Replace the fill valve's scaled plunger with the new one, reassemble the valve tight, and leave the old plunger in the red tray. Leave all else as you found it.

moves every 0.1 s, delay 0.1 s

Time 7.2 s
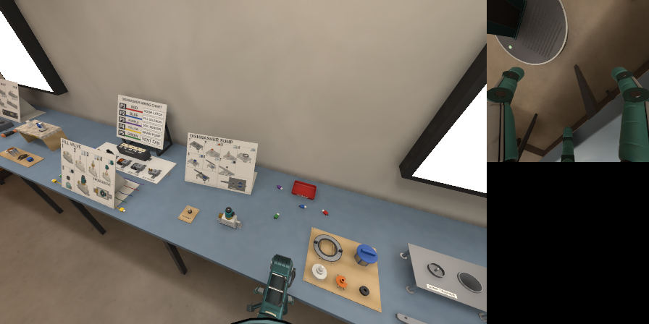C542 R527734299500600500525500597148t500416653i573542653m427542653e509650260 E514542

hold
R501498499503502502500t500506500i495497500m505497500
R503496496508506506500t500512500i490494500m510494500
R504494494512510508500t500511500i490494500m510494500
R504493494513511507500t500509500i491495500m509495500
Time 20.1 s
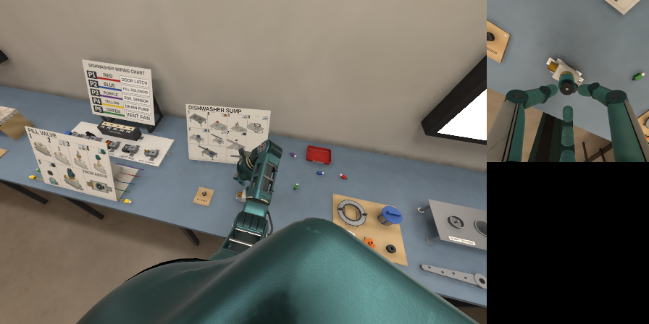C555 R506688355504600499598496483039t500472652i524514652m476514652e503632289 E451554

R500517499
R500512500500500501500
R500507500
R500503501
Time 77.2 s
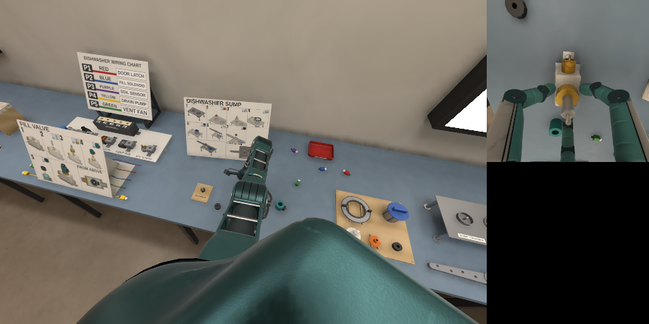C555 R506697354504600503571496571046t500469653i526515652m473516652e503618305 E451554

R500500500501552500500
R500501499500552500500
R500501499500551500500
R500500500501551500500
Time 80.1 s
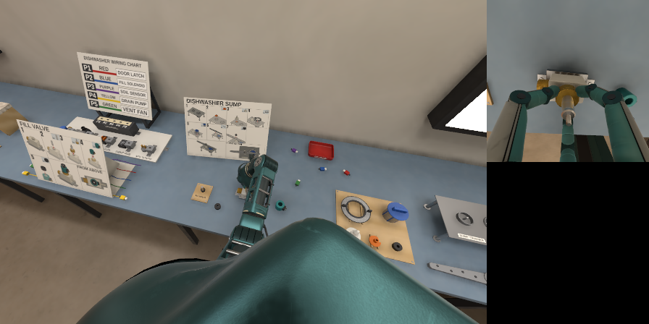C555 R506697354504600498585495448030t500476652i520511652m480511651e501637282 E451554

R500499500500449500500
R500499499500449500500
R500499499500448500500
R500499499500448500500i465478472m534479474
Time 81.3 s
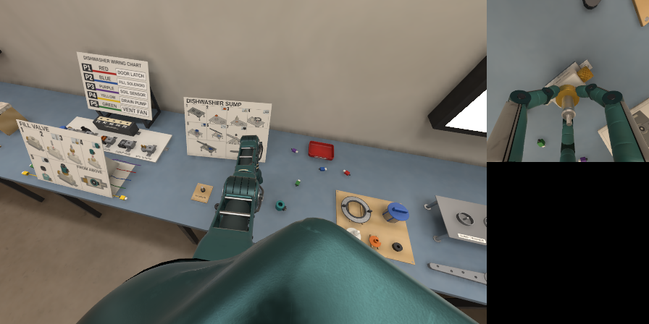C555 R506697354498600504479496598030t500476652i520512652m480511651e497617306 E451554

R501499499501449500500i465477472m534478474
R501499499501449500500i465477472m534478474
R501499500501449500500i465477472m534478474
R501499500501448500500i465477472m534478474
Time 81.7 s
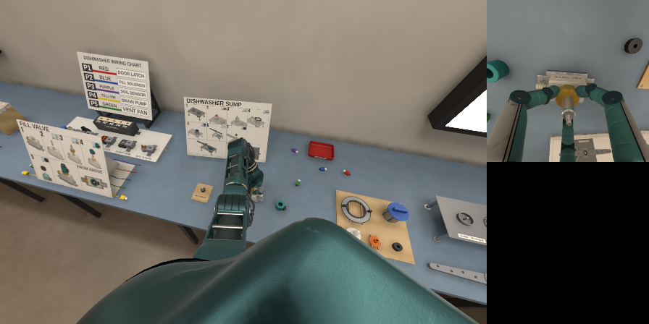C555 R506697354496600502417496555030t500476652i520511652m480511651e492626298 E451554

R501499500501448500500i465477472m533478474
R501499500502448500500i466477472m533478474
R501499500502448501500i466477472m533478474
R501499500501448501500i466476472m533478474
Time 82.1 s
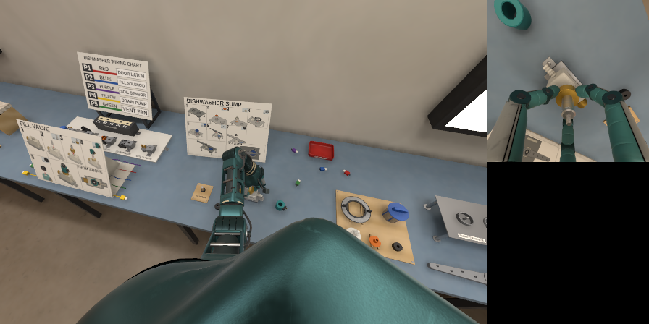C555 R506697354496600498402495481030t500476652i520511652m480511651e491635286 E451554

R501499500501448501500i466476473m533478474
R501499500502448501500i466476473m533478474
R501499500502452501500i466476472m533477474
R501499501502470501500i466476473m533477474
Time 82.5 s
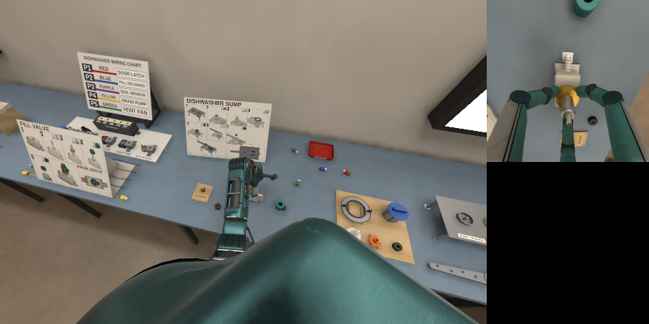C555 R506697354498600495443495418030t500476652i520511652m480511651e493640277 E451554

Ri466476473m533477474
Ri466476473m533477475
Ri466476473m533477475
Rt500526487i473481482m526482483
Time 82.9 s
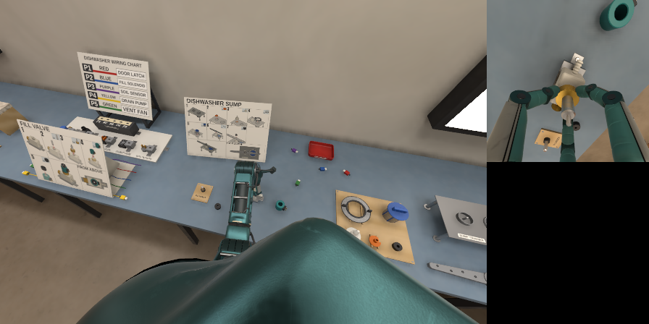C555 R506697354499600495467495406030t500476652i520511652m480511651e494641275 E451554

Rt500509497i490493496m510493496
R501499500500502501500t500499500i500500501m500500501
R500499500500504501500t500499500i501500500m499500500
R500500501500509500500t500499499i501501499m499500499
R500500501501526500500t500499499i502501499m499501499
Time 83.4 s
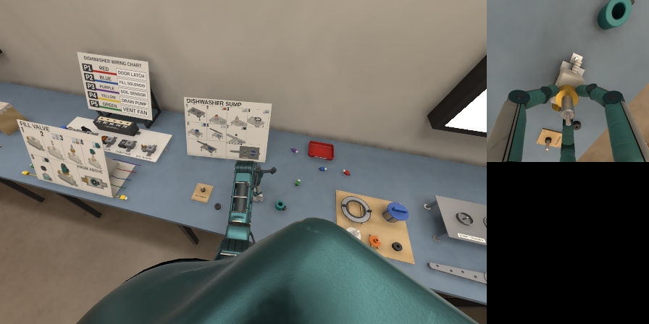C555 R506697354499600495463495407035t500473653i521512653m478513653e494641275 E451554

R500500500501542500500t500496499i505503499m497502499
R499499500500550500500t500495500i505503500m496502500
R499499501500552500500t500497500m496502500
R500500501500552500500t500499501i502501501m498501501
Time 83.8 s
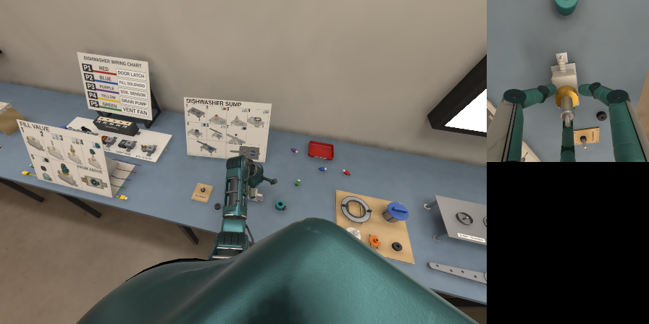C555 R506697354496600497416495446044t500469652i526515652m474515652e492639279 E451554

R500500501500551500500
R500500501500551499500
R500499500500552499500
R500499500500552500500
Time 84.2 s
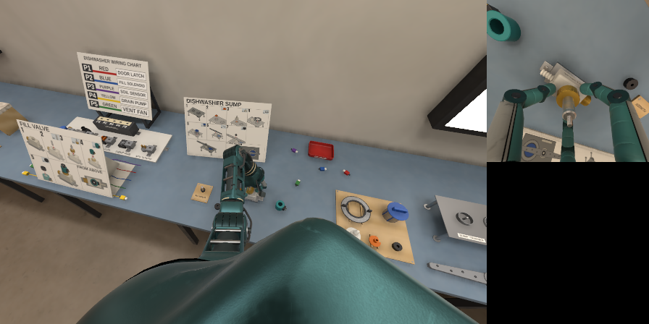C555 R506697354496600501402496521046t500469653i527516653m473516653e490633290 E451554

R500500500500551500500
R500500501500551500500
R500500500500552501500
R500499500500552501500
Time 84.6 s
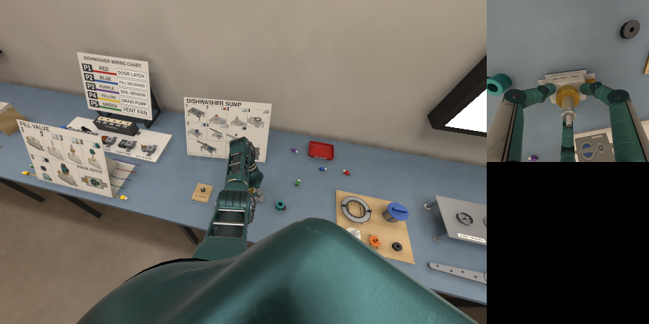C555 R506697354498600504445495584046t500469653i527516653m473516653e493623301 E451554

R500499500499551500500
R501499500500551500500
R501500500500552500500
R500501499500552501500
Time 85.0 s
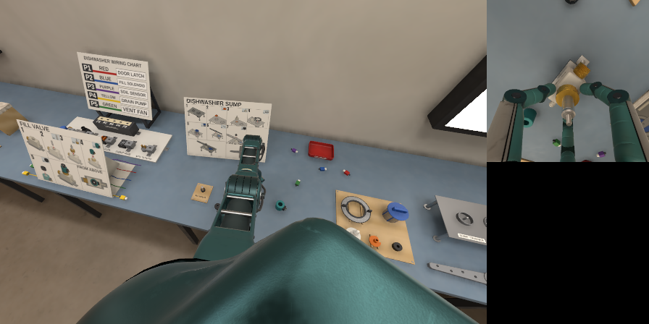C555 R506697354502600505520495598046t500469653i527516653m473516653e499615308 E451554

R500500500501551501500
R501500500501551500500
R501500500500551500500
R500501500500552501500
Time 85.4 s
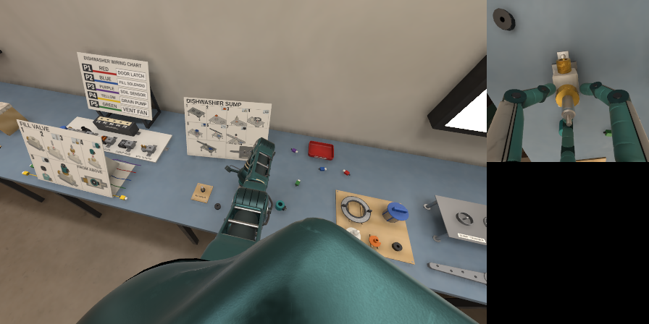C555 R506697354504600502583495556046t500469653i527516653m473516653e503621302 E451554

R500501500501552500500
R500500499500551500500
R500500499500551500500
R500500500501552500500
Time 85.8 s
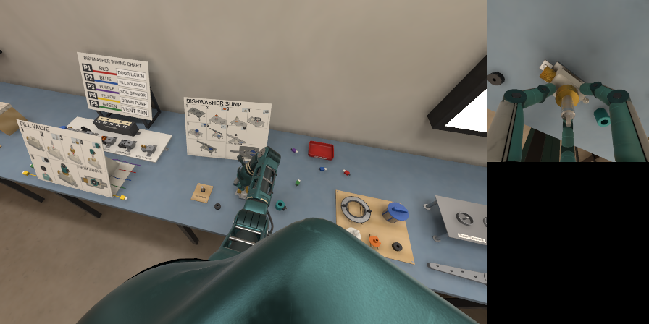C555 R506697354505600498598495482046t500469653i527516653m473516653e503631290 E451554

R500501500501552500500
R500501499500551500500
R500500499500551499500
R499500500500551499500
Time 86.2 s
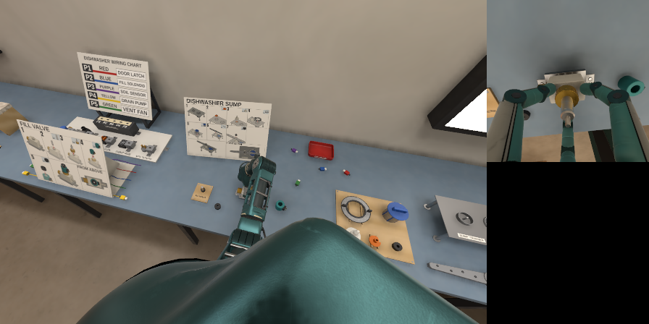C555 R507697354502600496557495418046t500469653i527516653m473516653e500639279 E451554

R499500500501548500500
R499500500501530500500
hold
hold
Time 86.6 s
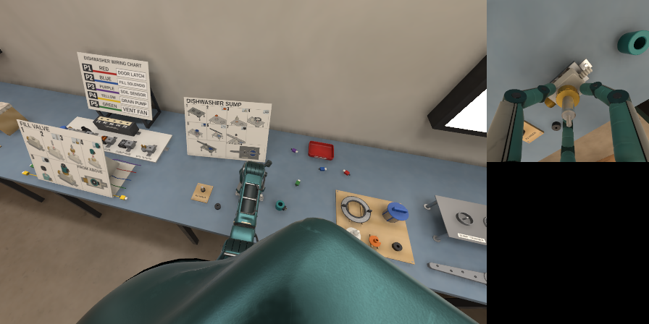C555 R506697354500600496505496400046t500469653i527516653m473516653e496641274 E451554

R500500500500500500500
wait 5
R500500499
hold
hold
